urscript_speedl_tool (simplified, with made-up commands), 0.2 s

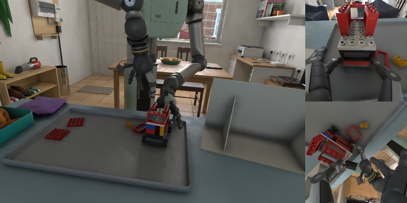R -10 231 678, 19 97 13, -53 -1 85, 69, tips 0 -44 145, 23 103 129, 0 43 147, -23 102 130. L 59 362 673, -21 44 -88, -96 7 26, 58, tips 0 40 145, 23 -77 145, 0 -36 147, -23 -78 145. Base. Camera 410, 2 38 92, 100 -6 0

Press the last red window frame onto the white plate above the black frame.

right: speedl(in_tool([0.045, 0.029, 0.046, 0.20, -0.23, 0.62]), a=5)
right: rq_move(101)
right: set_thumb([0.000, 0.000, 0.000])
right: set_index([0.000, 0.000, 0.000])
right: set_middle([0.000, 0.000, 0.000])
right: set_ring([0.000, 0.000, 0.000])
left: speedl(in_tool([0.000, 0.000, 0.000, 0.00, 0.00, 0.00]), a=5)
left: rq_move(168)
left: set_thumb([0.000, 0.000, 0.000])
left: set_index([0.000, 0.000, 0.000])
left: set_middle([0.000, 0.000, 0.000])
left: set_ring([0.000, 0.000, 0.000])
set_base([0.000, 0.000, 0.00])
